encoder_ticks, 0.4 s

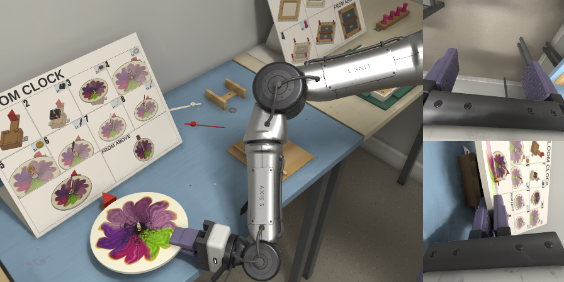R joints 70 47 -113 86 1 -101 39, 579 -477 52, 48 -87 -8, 4 -7 100, 6. L joints 92 12 -82 101 94 -98 89, 447 -39 263, 0 0 -100, 0 -100 0, 94. Torso joints 363. Base. Camera 880 -57 798, -50 -54 -68, -74 68 1
2849,2582,768,3021,2056,901,2491,6,3095,2185,1116,3197,3113,933,3065,94,363,0,0,2048

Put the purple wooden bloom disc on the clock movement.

2846,2580,768,3017,2053,901,2493,36,3095,2185,1116,3197,3113,933,3065,94,363,0,0,2048
